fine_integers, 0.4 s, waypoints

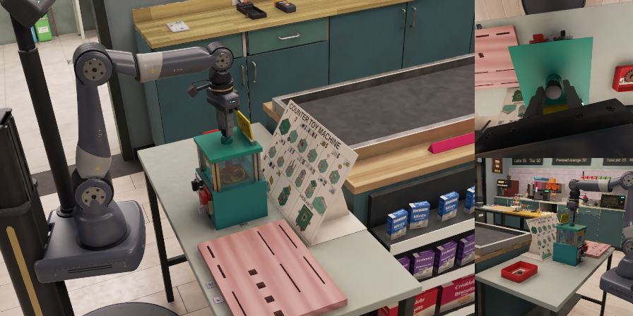R 462 74 1068, 0 0 -100, -42 91 0, 37. Base. Camera 376 -1390 1805, 7 87 -50, 99 -12 -7
46184,7380,106840,6815,-30667,79,3662,0,0,0

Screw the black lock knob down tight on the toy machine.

46130,7344,106797,17784,-25855,-47,3662,6,11,4
